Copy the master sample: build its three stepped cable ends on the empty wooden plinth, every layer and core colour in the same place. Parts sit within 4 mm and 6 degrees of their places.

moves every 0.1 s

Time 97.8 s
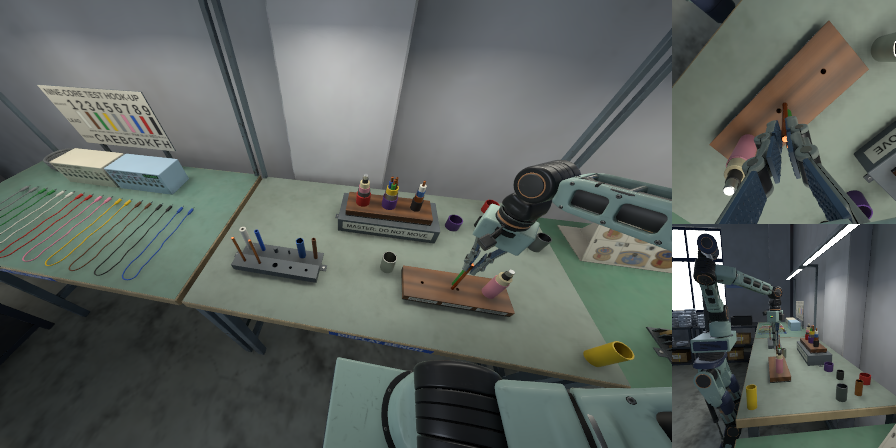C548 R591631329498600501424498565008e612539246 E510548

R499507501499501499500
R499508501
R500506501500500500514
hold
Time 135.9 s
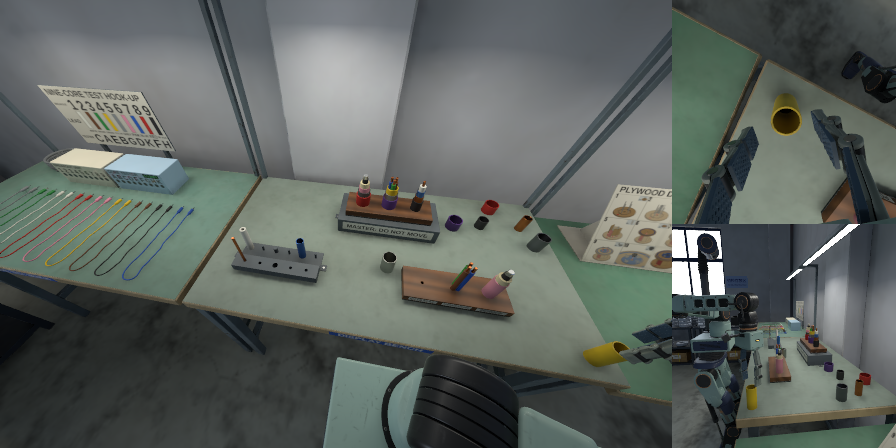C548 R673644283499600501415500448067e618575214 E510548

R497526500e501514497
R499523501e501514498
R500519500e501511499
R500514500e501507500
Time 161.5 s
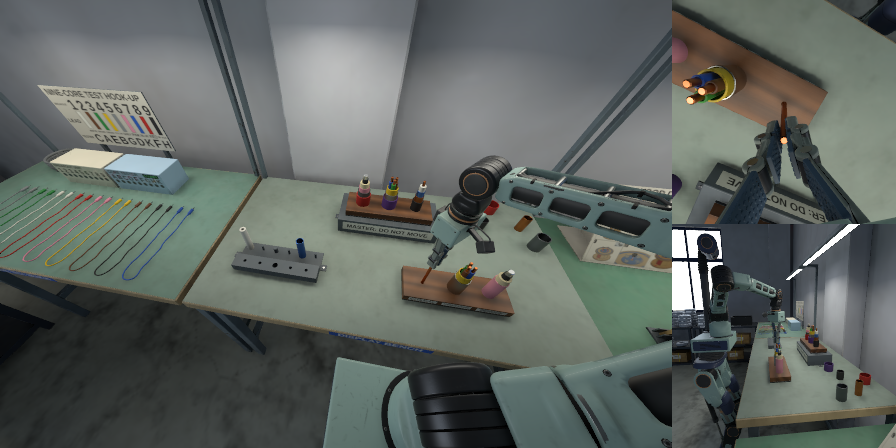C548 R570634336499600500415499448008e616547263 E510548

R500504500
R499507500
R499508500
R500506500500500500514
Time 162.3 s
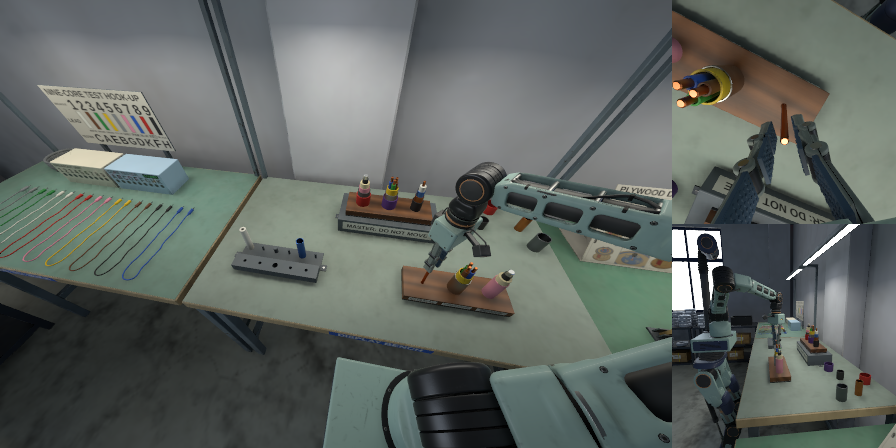C548 R569637336499600500415499448022e616548264 E510548

hold
R500497500500500500518
R500486501
R498475502e496493497
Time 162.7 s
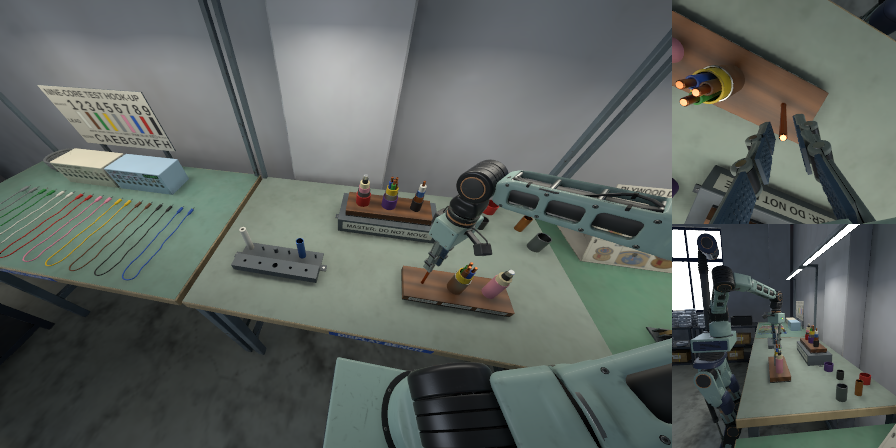C548 R569634336499600500415499448031e616547263 E510548

R487469504e493490504
R474471507
R461483510
R452495513e482488537
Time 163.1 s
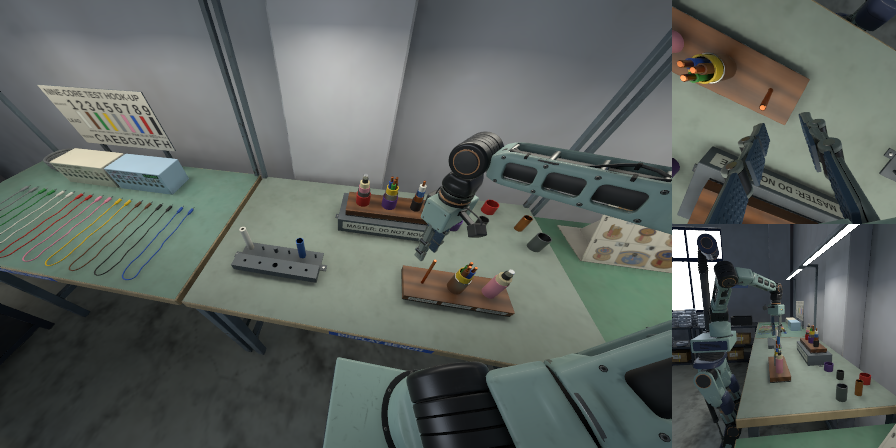C548 R559623339499600500414499448040e611541269 E510548

R447501514e480491543
R447503513e477493543
R449503513e475494540
R449502513e472495539
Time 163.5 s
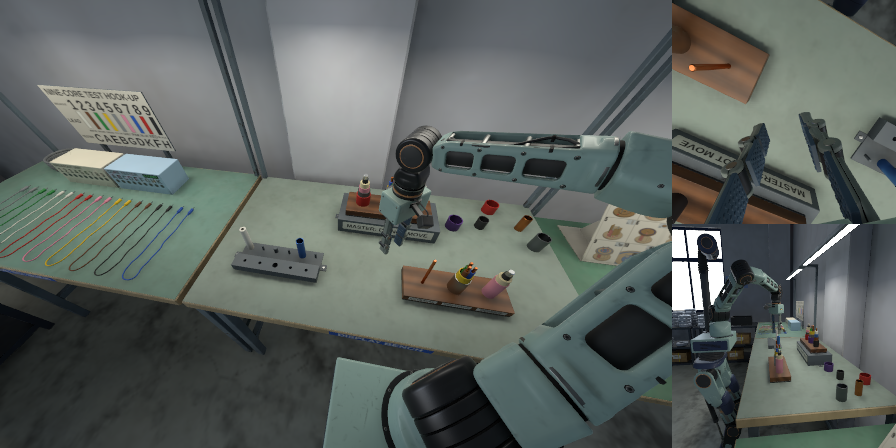C548 R536624345500600499414499448040e600537288 E510548

R448502514e470496538
R447503514e467498537
R449503513e466501535
R448503513e464502533
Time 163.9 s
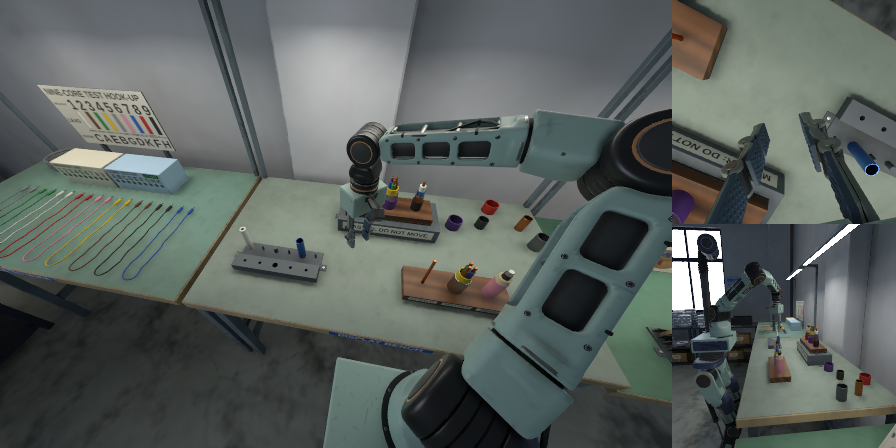C548 R514625351500600498415499448040e585536306 E510548

R449503513e463504531
R449502513e462506529
R448502513e460507527
R448503514e458509524
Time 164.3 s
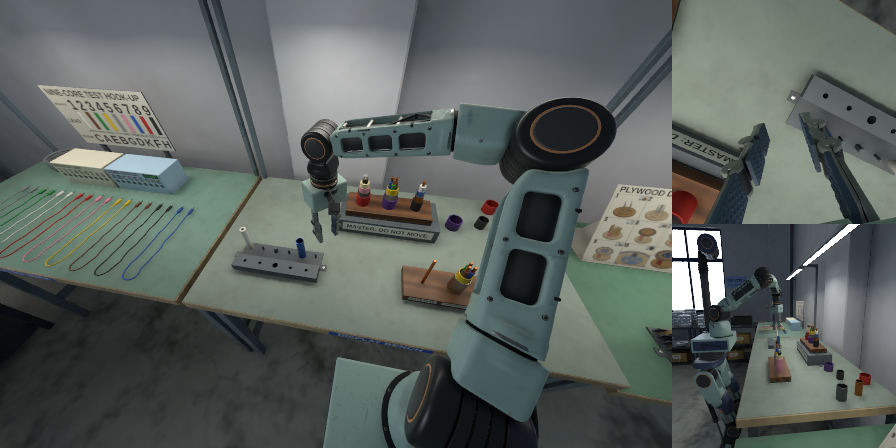C548 R491627357500600498414499448040e567539319 E510548

R448503514e458511522
R448503514e456512520
R449503514e456513516
R448503514e454515513
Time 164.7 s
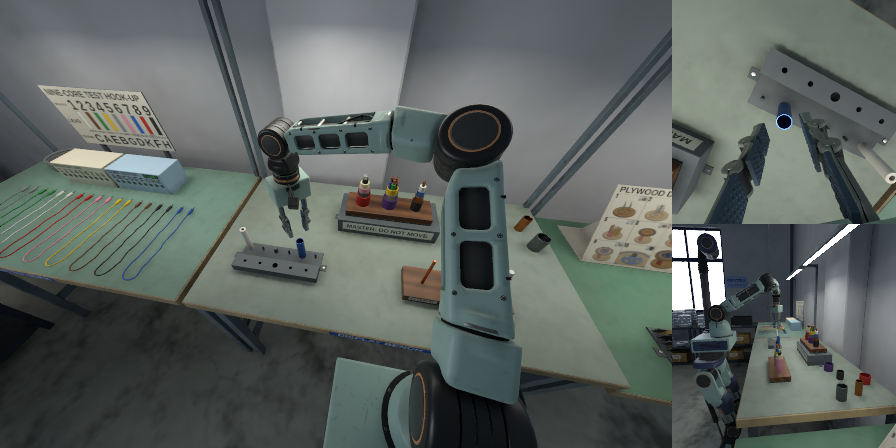C548 R468628363500600498415499448040e547544329 E510548

R449502514e453517511
R448502514e450518508
R449503513e449519504
R448503513
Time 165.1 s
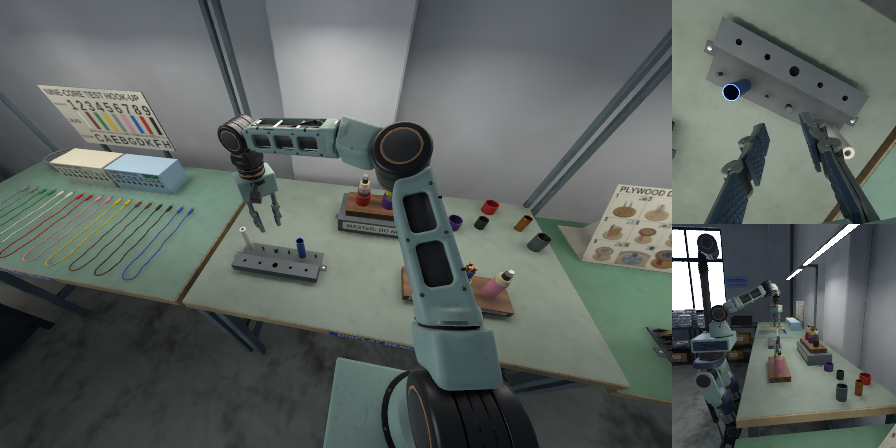C548 R446629369501600497414499448040e524553333 E510548

R448503514
R450503514
R459502512
R469502509
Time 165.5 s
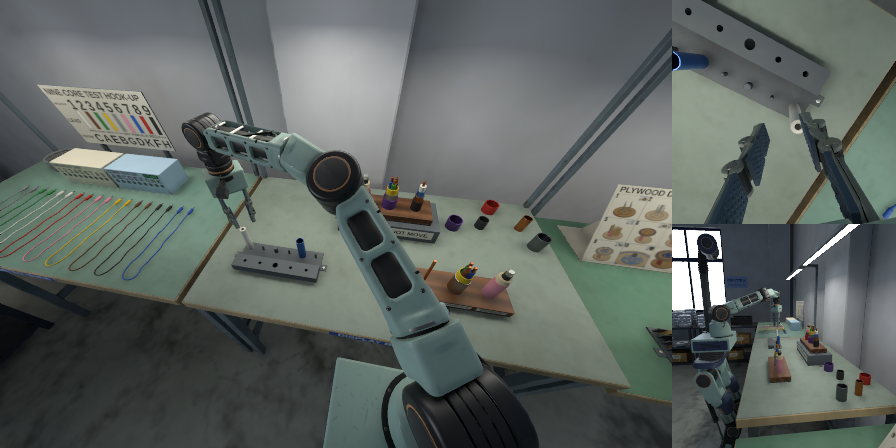C548 R425631375501600497415499448040e498563328 E510548

R484501506
hold
R501499502
hold
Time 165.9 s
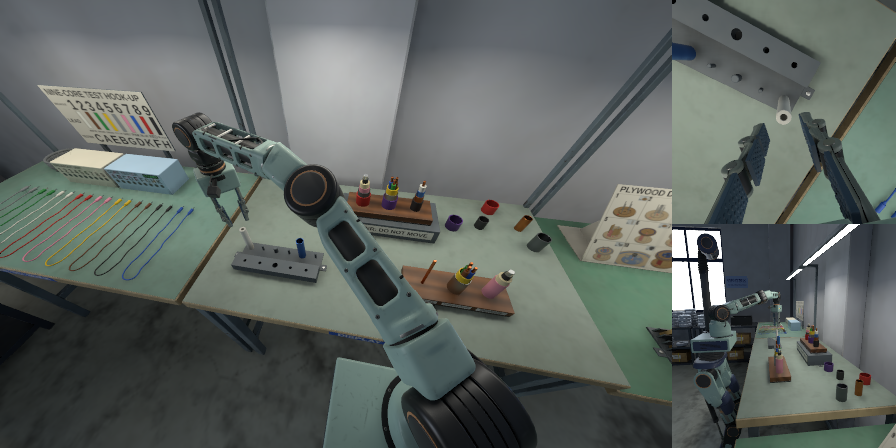C548 R421631376501600498415500448040e491566325 E510548

R500502500
R500510501
R500520501
R500527501e508512507
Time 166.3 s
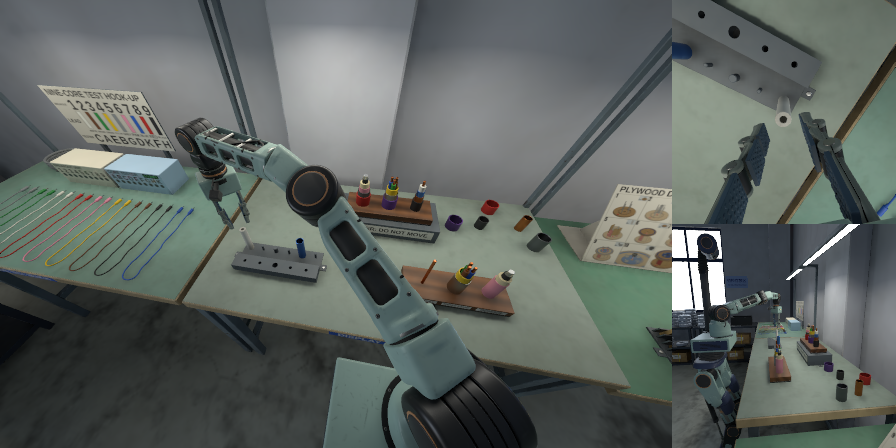C548 R421636376500600499415500448040e492567326 E510548

R501527500
R500522501501499501500
R500518500
R500514500500500500500
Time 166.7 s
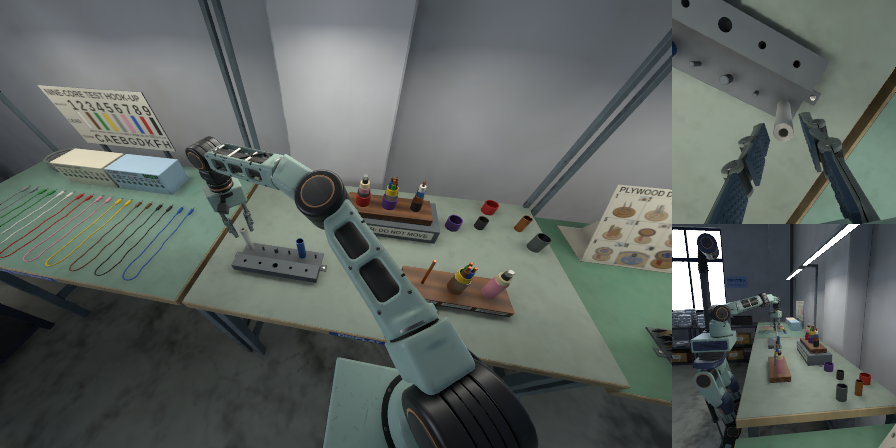C548 R421646376500600499415500447040e495571329 E510548

R500511500
hold
R500502500
R500500500
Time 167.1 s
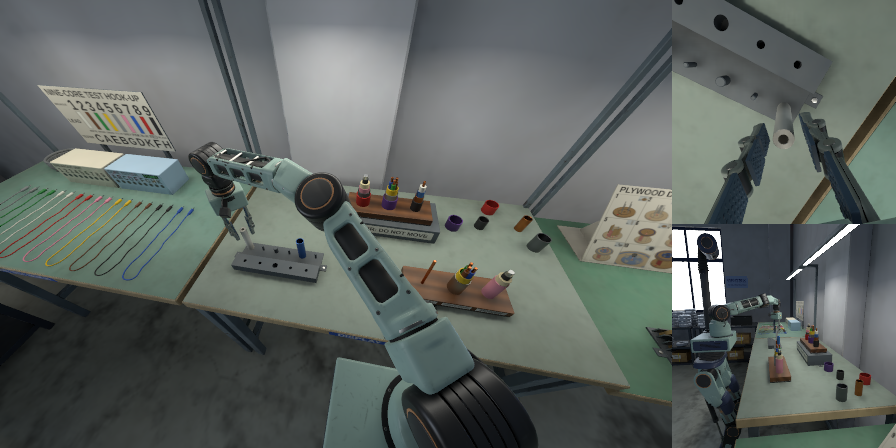C548 R421649376500600499415500448040e495573329 E510548

hold
R500500500500500500472
hold
R500500500
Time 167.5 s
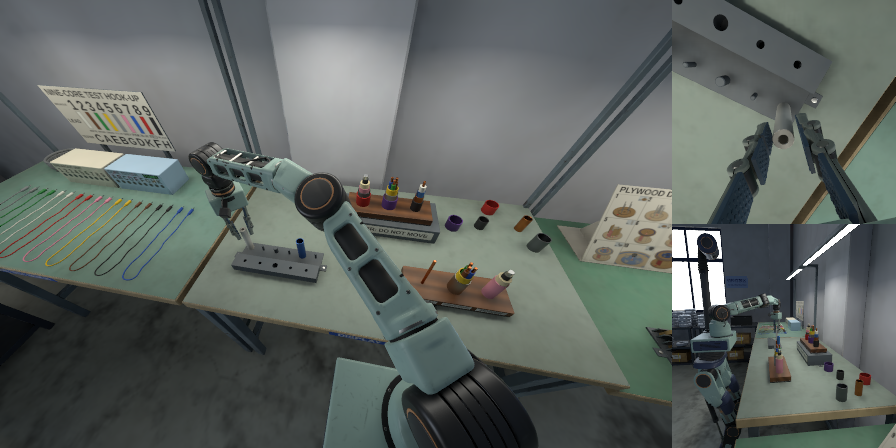C548 R421649376500600499415500448025e495573329 E510548

hold
hold
hold
R500497500
